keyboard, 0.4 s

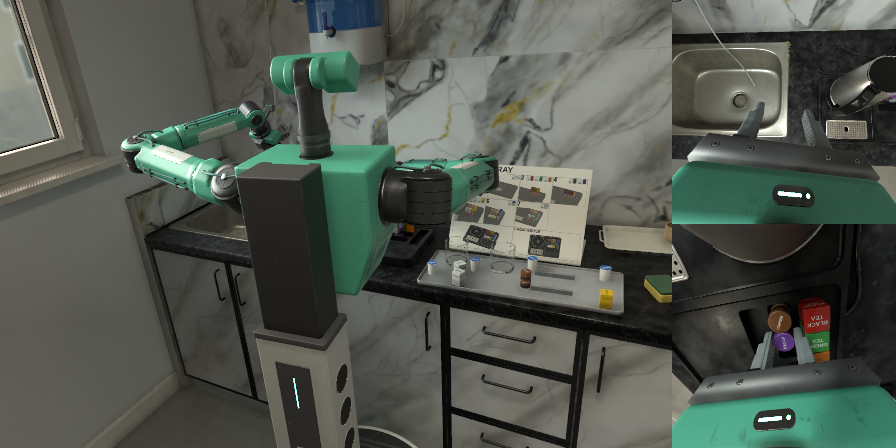R 152 749 1671, 0 100 0, 49 0 87, 29. L -258 460 1777, 24 81 53, 79 15 -59, 56. Base. Camera 804, -4 39 92, 99 10 0

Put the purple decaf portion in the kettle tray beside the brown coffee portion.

R> f1 z5
